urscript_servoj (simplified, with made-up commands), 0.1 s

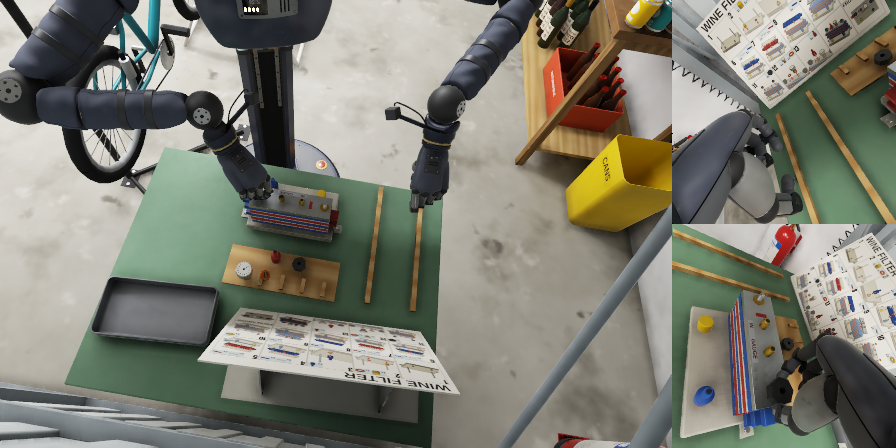R joints 61 49 -90 132 30 -64 57, 402 -82 930, 0 1 -100, 82 57 1, 14, tips 8 26 123, 18 65 125, 6 45 63, -10 42 57, -22 41 51. L joints 68 71 -87 119 50 -48 42, 491 262 951, 0 0 -100, -94 34 0, 17, tips 17 -24 106, 17 -69 107, 6 -43 74, -9 -40 66, -22 -39 59. Torso joints 765. Camera 892 -66 1751, -41 16 -90, 21 97 8
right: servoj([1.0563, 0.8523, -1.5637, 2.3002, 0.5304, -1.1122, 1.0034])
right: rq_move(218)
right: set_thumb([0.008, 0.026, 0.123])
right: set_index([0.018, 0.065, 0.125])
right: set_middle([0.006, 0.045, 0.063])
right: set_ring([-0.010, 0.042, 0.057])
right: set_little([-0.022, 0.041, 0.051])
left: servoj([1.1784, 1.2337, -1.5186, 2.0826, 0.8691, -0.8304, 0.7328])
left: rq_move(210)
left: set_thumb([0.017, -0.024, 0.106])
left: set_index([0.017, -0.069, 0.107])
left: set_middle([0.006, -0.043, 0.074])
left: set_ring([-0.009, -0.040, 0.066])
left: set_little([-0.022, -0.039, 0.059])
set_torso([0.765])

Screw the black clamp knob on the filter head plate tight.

right: servoj([1.0402, 0.8404, -1.5548, 2.3105, 0.4934, -1.1717, 1.0639])
right: rq_move(255)
right: set_thumb([0.026, 0.049, 0.116])
right: set_index([0.018, 0.044, 0.118])
right: set_middle([0.006, 0.045, 0.062])
right: set_ring([-0.011, 0.042, 0.056])
right: set_little([-0.022, 0.042, 0.050])
left: servoj([1.1784, 1.2315, -1.5185, 2.0829, 0.8675, -0.8327, 0.7347])
left: rq_move(208)
left: set_thumb([0.017, -0.024, 0.107])
left: set_index([0.017, -0.070, 0.107])
left: set_ring([-0.009, -0.040, 0.065])
left: set_little([-0.021, -0.039, 0.059])
